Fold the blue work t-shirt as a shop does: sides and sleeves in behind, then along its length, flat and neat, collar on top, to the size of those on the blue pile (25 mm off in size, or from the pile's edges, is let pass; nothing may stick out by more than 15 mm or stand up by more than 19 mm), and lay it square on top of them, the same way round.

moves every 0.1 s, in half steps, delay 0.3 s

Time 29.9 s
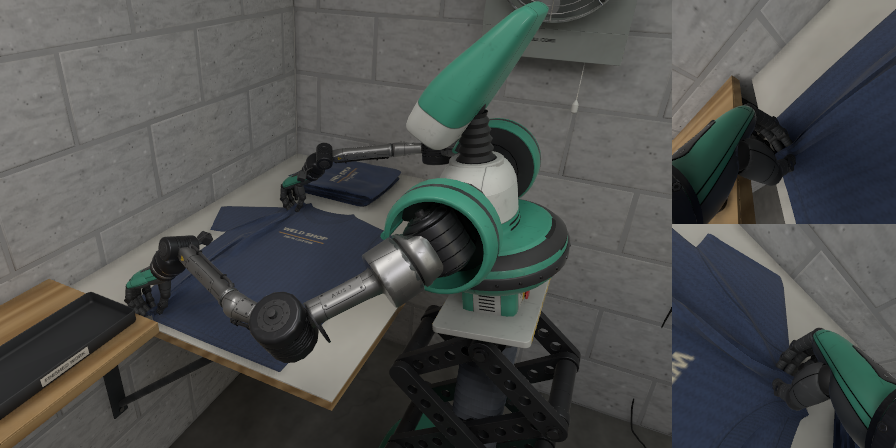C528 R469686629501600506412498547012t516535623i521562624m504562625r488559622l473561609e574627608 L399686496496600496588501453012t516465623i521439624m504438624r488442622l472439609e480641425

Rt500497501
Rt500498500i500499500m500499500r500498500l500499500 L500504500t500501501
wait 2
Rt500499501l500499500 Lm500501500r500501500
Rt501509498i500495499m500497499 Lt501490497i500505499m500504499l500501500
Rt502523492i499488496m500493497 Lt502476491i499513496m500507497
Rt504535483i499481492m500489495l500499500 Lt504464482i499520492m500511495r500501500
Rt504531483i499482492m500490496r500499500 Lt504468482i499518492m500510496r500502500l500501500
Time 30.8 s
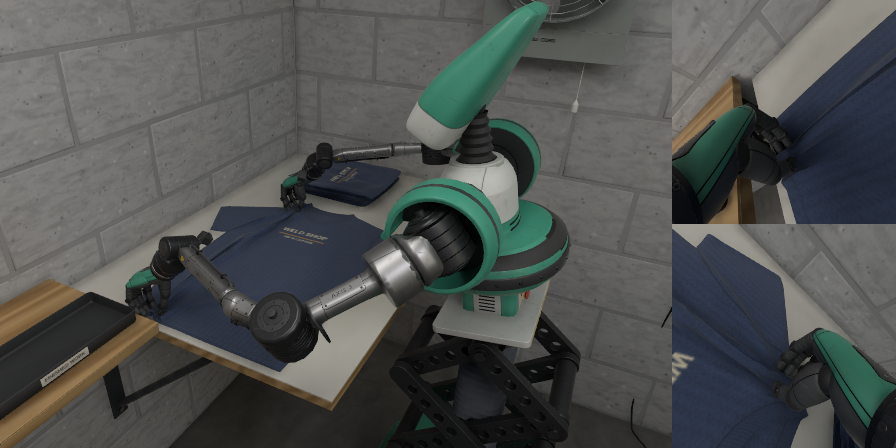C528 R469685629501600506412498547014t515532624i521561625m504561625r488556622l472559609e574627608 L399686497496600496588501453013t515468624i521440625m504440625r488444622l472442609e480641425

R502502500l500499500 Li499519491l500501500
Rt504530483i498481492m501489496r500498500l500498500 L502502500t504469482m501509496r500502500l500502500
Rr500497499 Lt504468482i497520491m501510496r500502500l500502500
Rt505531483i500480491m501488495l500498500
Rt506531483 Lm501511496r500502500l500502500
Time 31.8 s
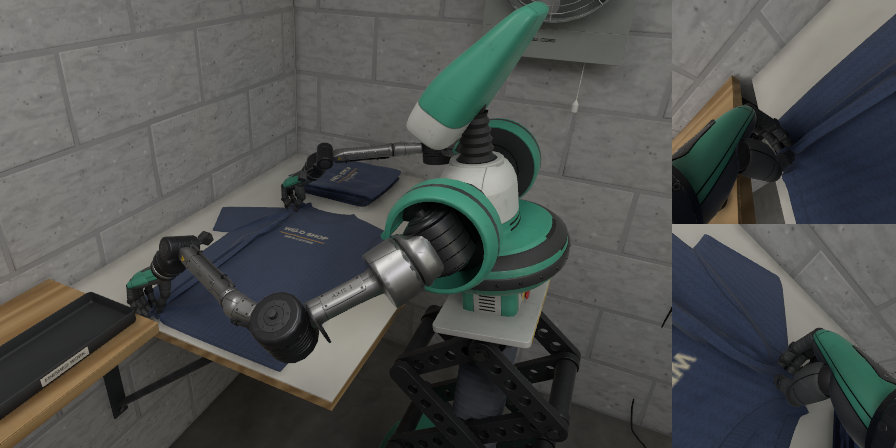C528 R469685629501600506412498547001t516542622i521558625m503558625r487554622l472555609e575627608 L399686496496600496588501453000t516459622i521443625m505445625r488448622l472447609e480641425

Rt502534481m501486494 Lm500512495l500501500
Rl500499500 Lt505466480i500524489
L500504500m500512494r500501499l500501500
R502500496t502535481i493479491r501497500 L502500498t505465480m500512494l500501500
R508492494m502486493l500499500 L508494496
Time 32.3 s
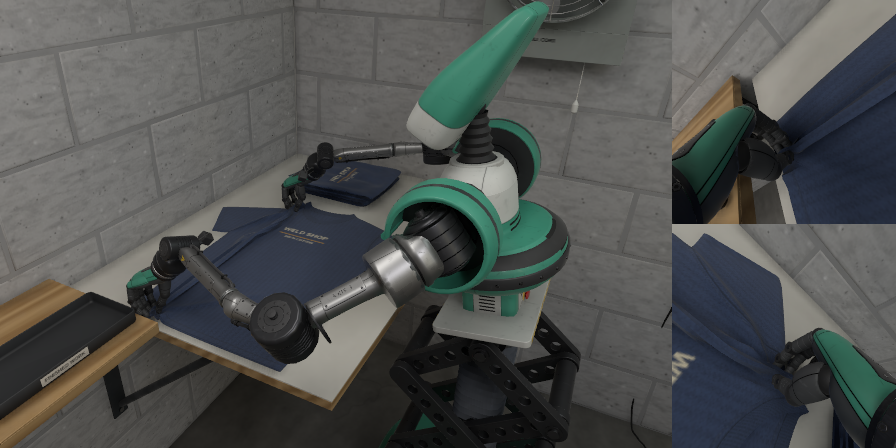C528 R469685630501600506412498547001t519540622i527556625m504558626r487553622l472553609e575626608 L399685496496600496588501453000t516459623i520443625m505445625r487450622l473448609e480641425

R514482493i494478490 L514482493r500501500
R521470491t504534480i500475488m502486493r500498499l500499500 L519470489l500501500e502486474
R525462486498500500500 L525462486i498525489m501513494
R527460486498500498500 L527460484500500498500r500501500
R527462486 L527462484
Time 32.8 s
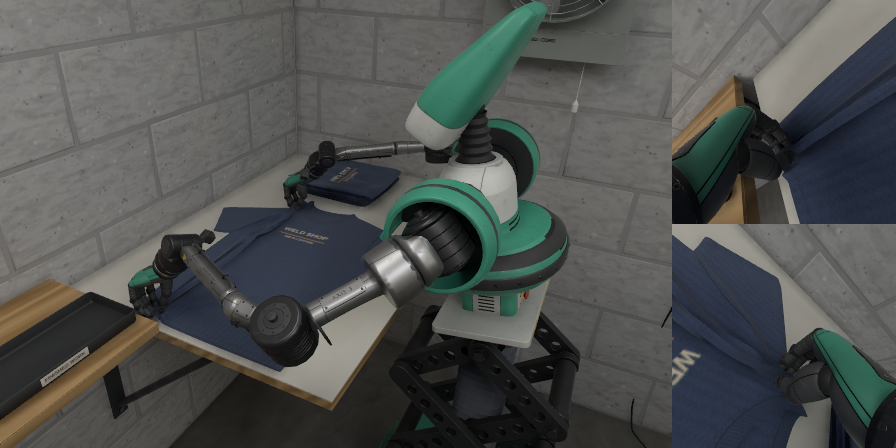C528 R471683628501600506412498547001t517542623i521558626m503557626r488550622l472552609e577626609 L401683495496600496588501453000t516459623i521443626m504445625r487450622l472449609e480641423

R527462486 L525462484t504464479i497525488r500502500l500501500
R527462486 L525462486
R527462486 L527462486
R527462486 L527462484500500498500
R527462488e522478505 L525464484
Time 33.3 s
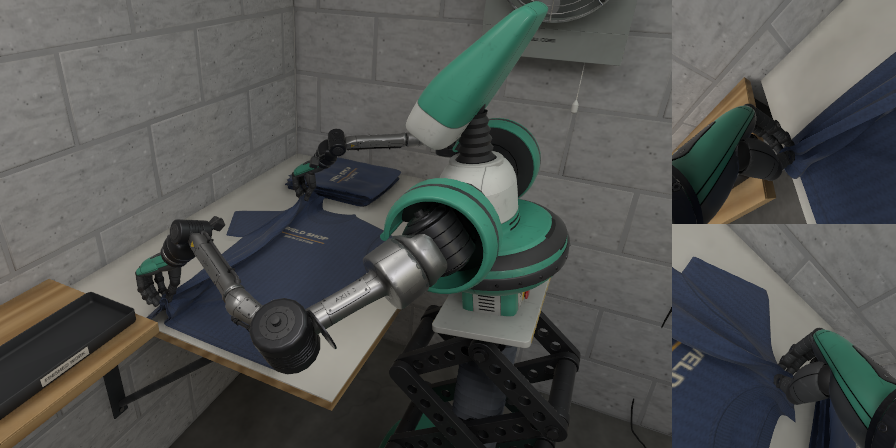C528 R479672625502600505412499547000t516542623i519558626m503557626r487550622l472551609e585622611 L408673491497600495588501453000t516459623i522444626m504446626r487452622l472450609e482637415

R521468491 L519470487
R515478491498500498500 L515478491
R510488495 L510488495
hold
hold
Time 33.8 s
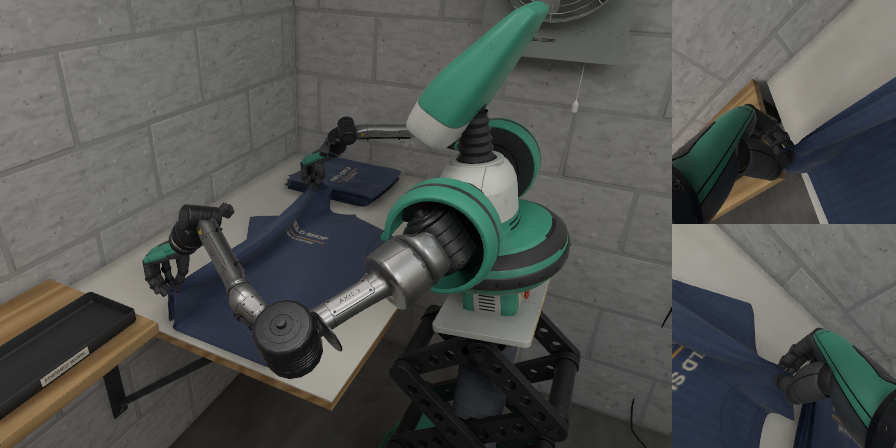C528 R485663621502600505412499547000t516542623i519558626m503557626r487550622l472551609e591617613 L415664487497600496589501453000t516459623i521444626m504446626r487452622l472451609e483634409

hold
hold
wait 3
R506494498 L504494498
R512488493 L512486493
R519478491 L519476489
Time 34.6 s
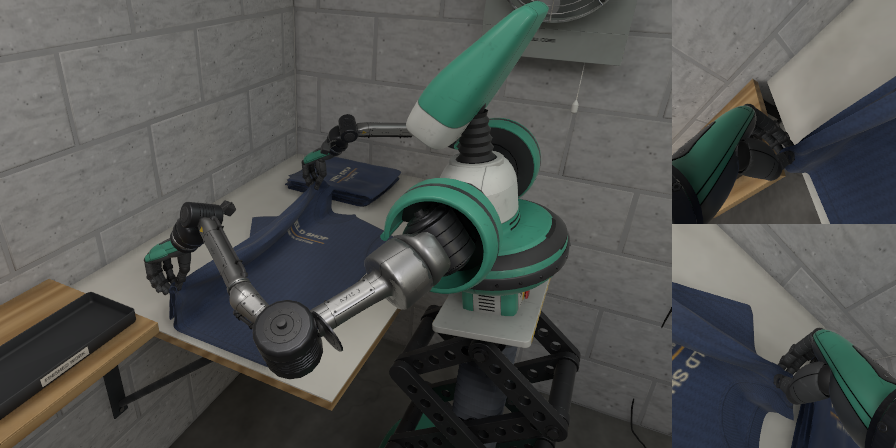C528 R486662621502600505412500547000t516542623i519558626m503556626r487550622l472551609e592617613 L415663487498600496588500453000t516459623i521444626m504446626r487452622l472451609e483633408

R527470488 L527470484
R533464484 L533464482
R537462484 L535462480
R539460482 L535458480
R539460482 L537458478
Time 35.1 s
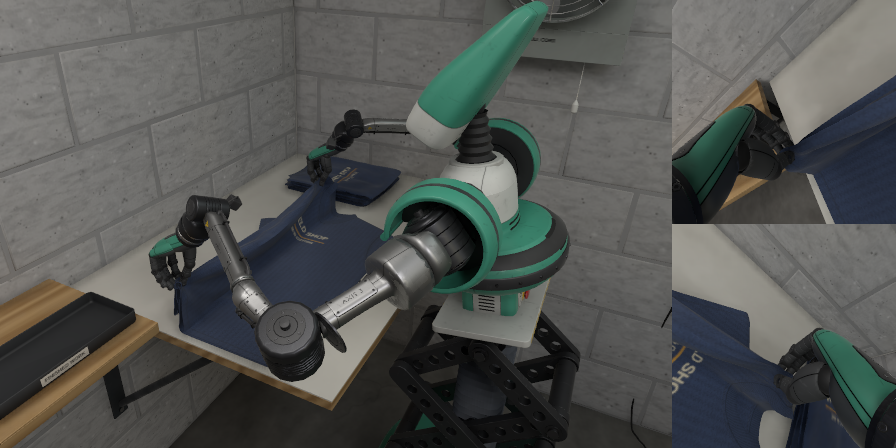C528 R491657619502600505412500547000t516542623i519558626m503556626r487550622l472551609e596615613 L420658484497600496588500453000t516459623i521444626m504446626r487452622l472451609e485631405

R537460482 L537458480
R537460482500500498500 L537460480
R537460482 L535458480500500498500
R537460484 L535458478
R539458484 L537458478
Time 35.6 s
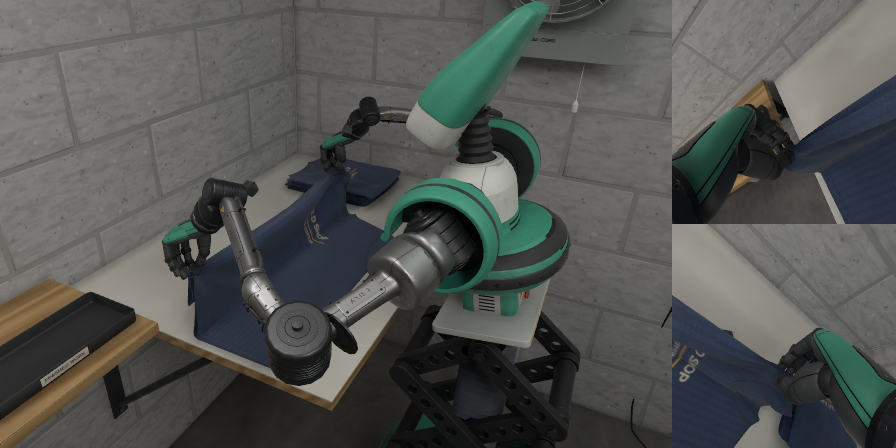C528 R501646614502600505412499547000t516542623i519558626m503556626r487550622l472551609e605612613 L430647479497600496588501453000t516459623i521444626m504446626r487452622l472451609e488626397

R539460482 L537458480
R537460482 L537458480
R537462484 L535460480
R533464484 L533464480
R529468486 L529466482
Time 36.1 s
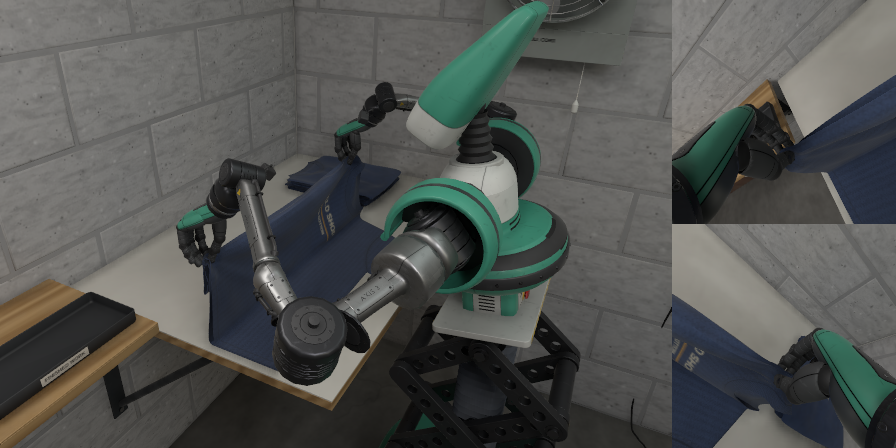C528 R511636609502600505412500547000t516542623i519558626m503556626r487550622l472551609e613608611 L440636473497600496588500453000t516459623i521444626m504446626r487452622l472451609e492619391

R521476491 L521474487
R516484495 L514484493
hold
R502496500
hold
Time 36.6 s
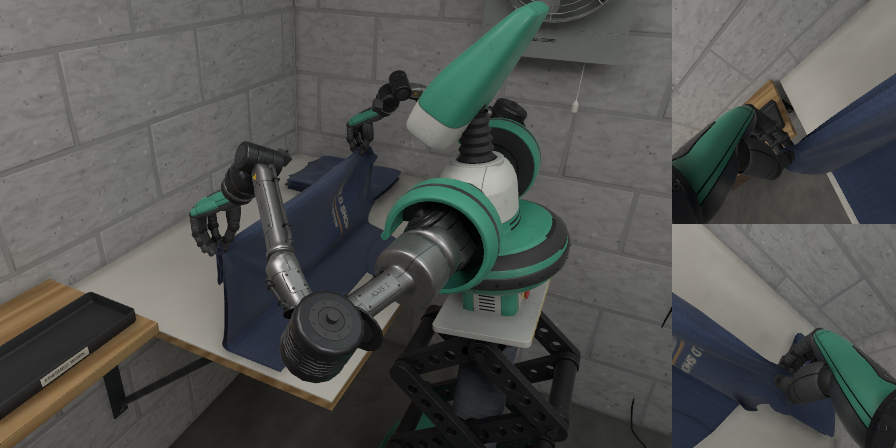C528 R519628605502600505411500547000t516542623i519558626m503557626r487550622l472551609e618606609 L447627469497600495589500453000t516459623i521444626m504446626r487452622l472451609e496614386

L500498498
R500500500
hold
hold
hold
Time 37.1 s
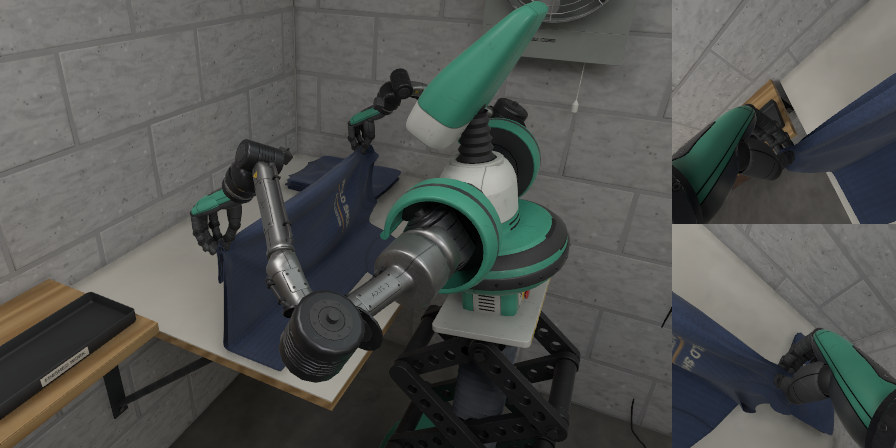C528 R519627605503600505411500546000t516542623i519558626m503557626r487550622l472551609e619606609 L448627469498600495588500453000t516459623i521444626m504446626r487452622l472451609e496613386

L500500500
hold
hold
hold
hold
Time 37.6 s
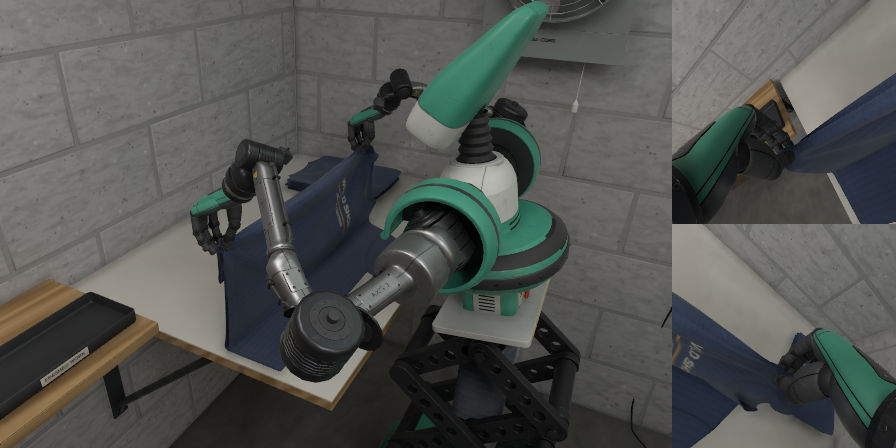C528 R519627605503600505411500547000t516542623i519558626m503557626r487550622l472551609e619606609 L448627469498600495588500453000t516459623i521444626m504446626r487452622l472451609e496613386

hold
hold
hold
hold
hold
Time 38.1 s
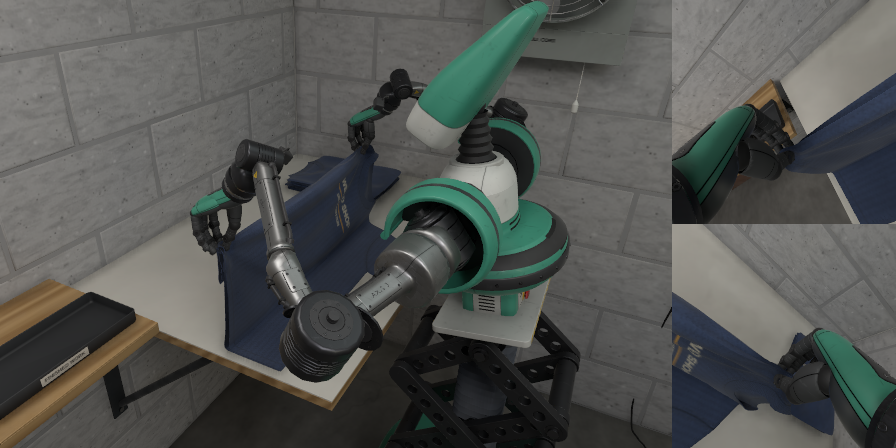C528 R519627605503600505411500546000t516542623i519558626m503557626r487550622l472551609e619606609 L448627469498600495588500453000t516459623i521444626m504446626r487452622l472451609e496613386

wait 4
R506496498 L506496496
R512494495 L510494493
R516488493 L515490491
R517486491 L517486491
R516484493 L513480491
R508482498 L506480496
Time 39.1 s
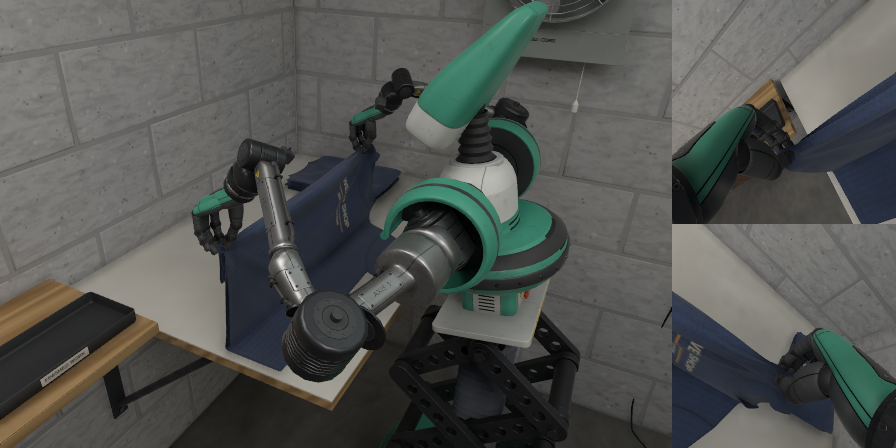C528 R521626604503600505411500547000t516542623i519558626m503557626r487550622l472551609e620606609 L449626468498600495588500453000t516459623i521444626m504446626r487452622l472451609e497612385

R494484504 L492486502
R481492511500500498500 L483494509500500498500
R477506513 L477506511
R477516511498500496500 L477516511498500498500
R479522511 L479522511498500496500
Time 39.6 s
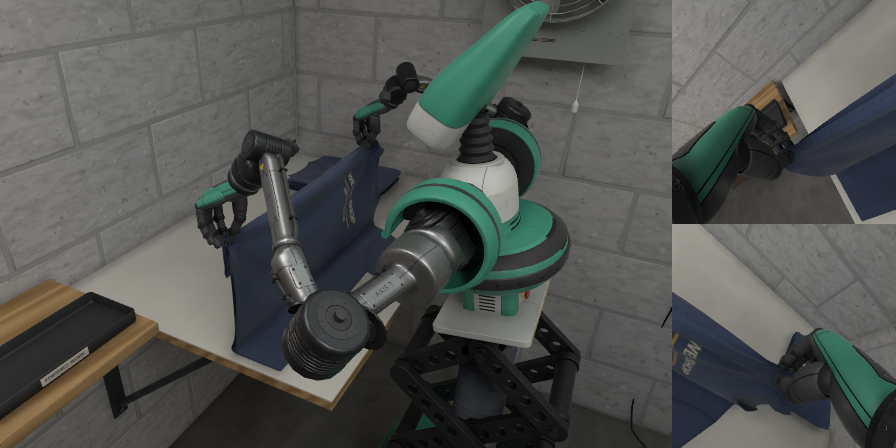C528 R522622604502600505411500547000t516542623i519558626m503557626r487550622l472551609e620606609 L450622467498600495588500453000t516459623i521444626m504446626r487452622l472451609e497611385

R481524511500500498500 L479526511e489510513
R481524511500500498500 L479526511498500498500e492506506
R481524511 L481522509498500498500e491510511
R481524511498502498500 L481522511
R481522511498502498500 L479524511498500498500
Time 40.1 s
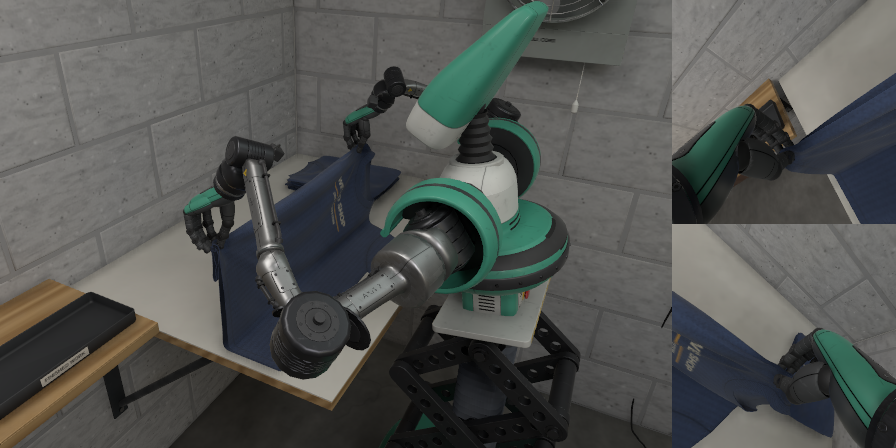C528 R516627607505600503411503546000t516542623i519558626m503556626r487550622l472551609e615607611 L444628471501600494588497453000t516459623i521444626m504446626r487452622l472451609e492616390

R479520511500500498500 L479524509
R479522511500500498500 L481522509
R481522511500500498500 L481520509500500498500
R483522511500500498500 L481522511
R481522511500500498500 L481522511498500498500
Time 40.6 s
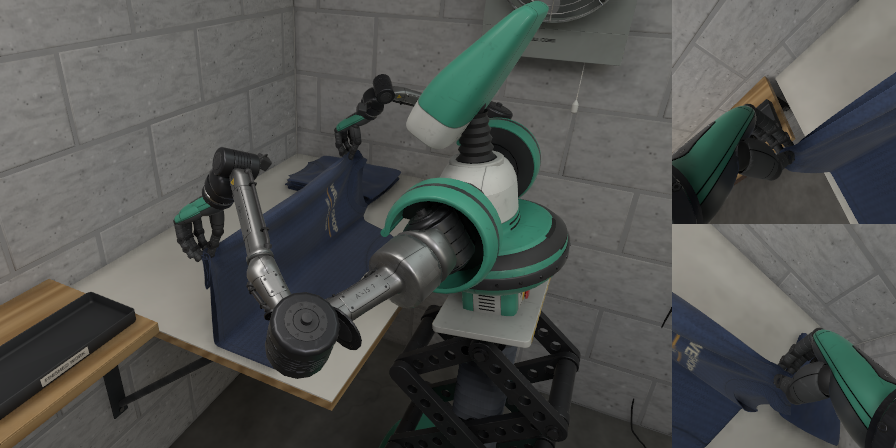C528 R510634610507600502412505547000t516542623i519558626m503556626r487550622l472551609e610608612 L438634473503600493588494453000t516459623i521444626m504446626r487452622l472451609e489620394

R481522511t504535480 L481522509498500498500
R481522509498500498500 L481522509
R483522509e482500501 L481524509500500498500
R483522511500500498500l501499500e482500501 L481524509498500498500
R481522511500500498500e480502501 L483524509
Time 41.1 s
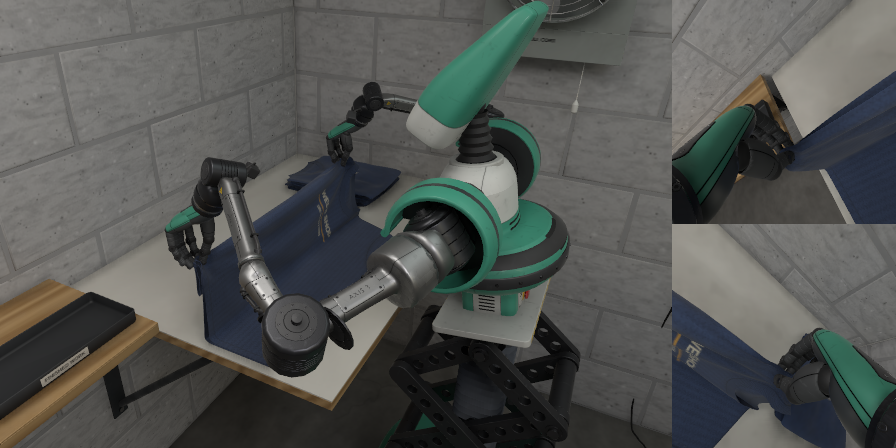C528 R505640613509600501412508547000t516542623i519558626m503556626r487550622l472551609e605610613 L433640476505600492588492453000t516459623i521444626m504446626r487452622l472451609e487623398

R483526509 L483524509498500498500
R483524509500500498500m502485493 L481524509
R483522509 L483522509
R485520509500500498500 L485522509500500498500
R486518507 L486520507
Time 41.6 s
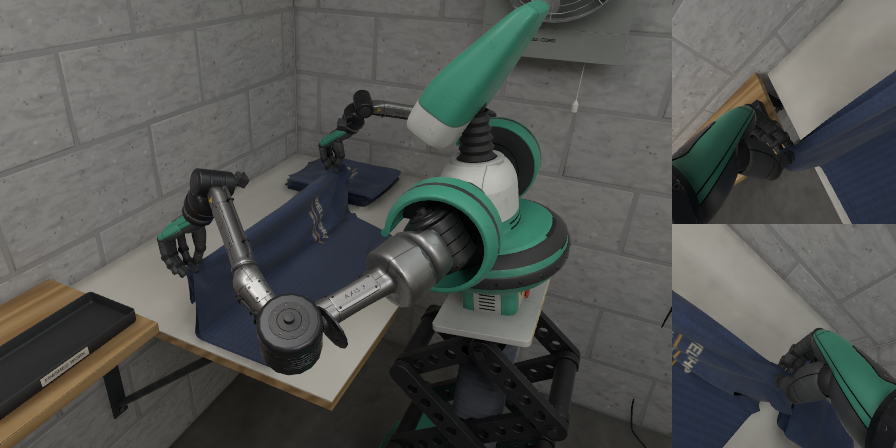C528 R500647615512599500412510547000t516542623i519558626m503557626r487550622l473550609e600611613 L428647479507599490588489453000t516459623i521444626m504446626r487452622l472451609e485626402

R488516507 L488516505
R492512504500500500500 L492510504498500500500
R496506504 L496506502
L498502500
hold
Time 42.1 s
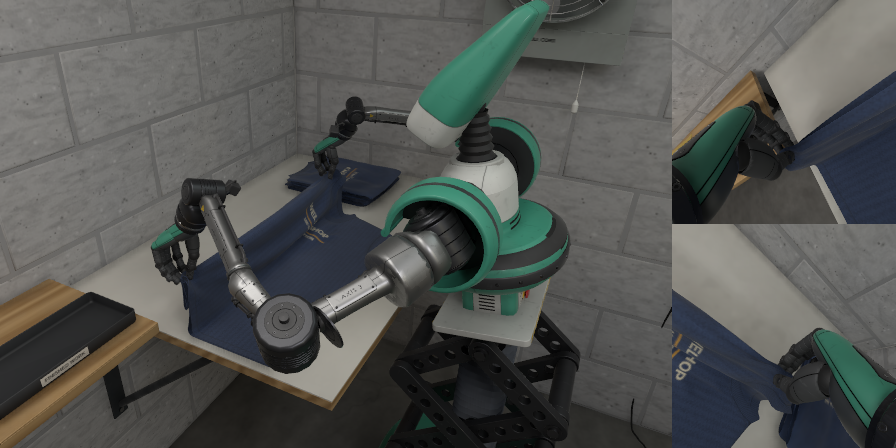C528 R496652617513599500412512546001t517542623i519558626m505556626r487550622l473550609e596613613 L424652481508599490588488453000t516459623i521444626m504446626r487452622l472451609e483628405

hold
hold
hold
hold
hold
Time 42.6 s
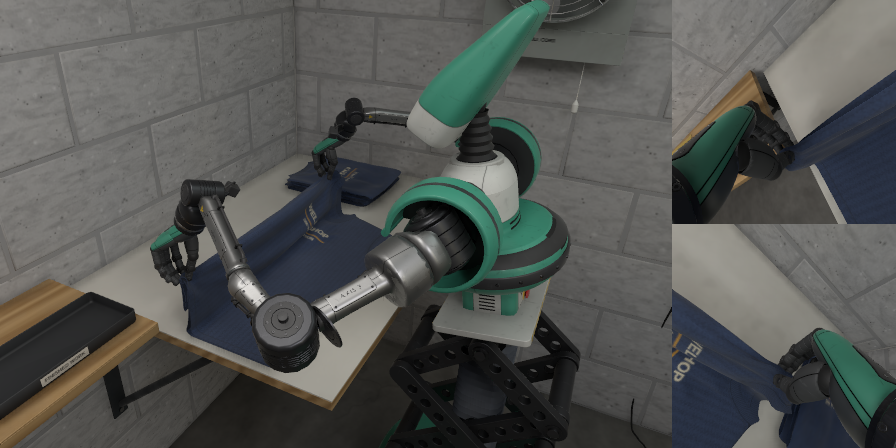C528 R496653618513599500412512546001t517542623i519558626m505556626r487550622l473550609e595613613 L424653481508599489588488453000t516459623i521444626m504446626r487452622l472451609e483629406

hold
R494502502 L494502502
R486506507 L486504507
R479508511 L479508511
R475510514 L475510514
R473510516 L473510514
R473510514500500500500 L475510514
R473510514 L475510514
R475510514 L473508514
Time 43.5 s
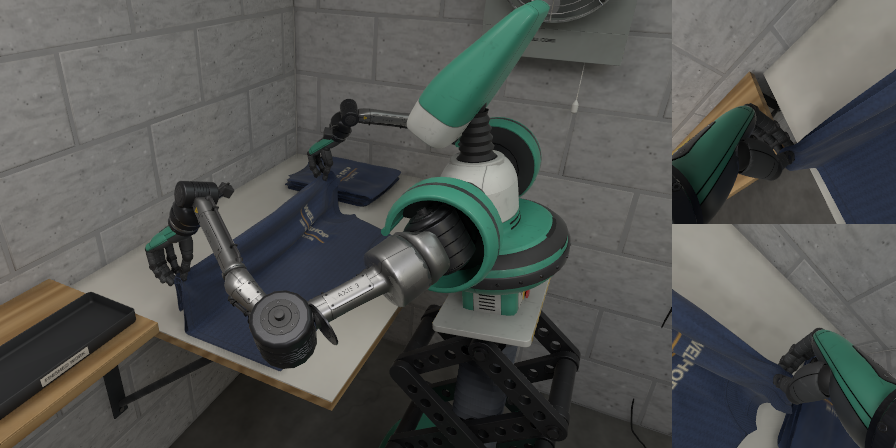C528 R492654620513599499412512546001t517542623i519558626m505556626r487550622l473550609e592614613 L419654483509599489588487453000t516459623i521444626m504446626r487452622l472451609e481630410

R479508511 L477508511
R485506509 L485506509
R492502504 L494502504
hold
hold
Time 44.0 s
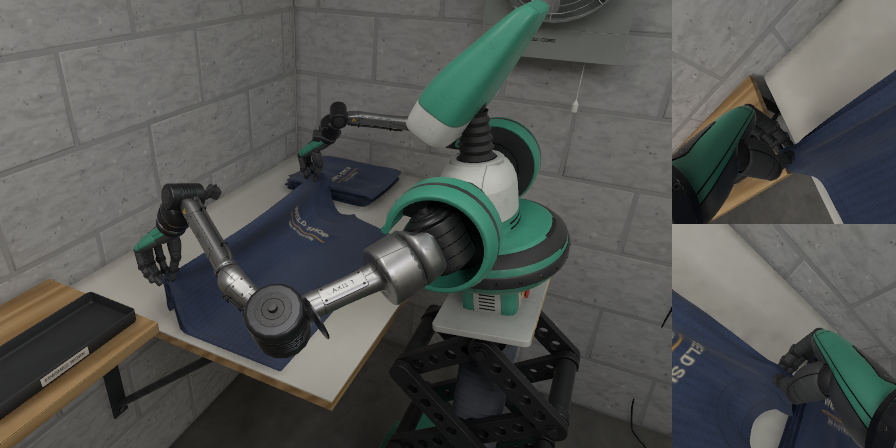C528 R485657624514599499412513546001t517542623i519558626m505556626r487550622l473550609e584616612 L412657487509599489588487453000t516459623i521444626m504446626r487452622l472451609e479631416

hold
hold
hold
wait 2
R498502502 L496502500
R494508504 L492508502
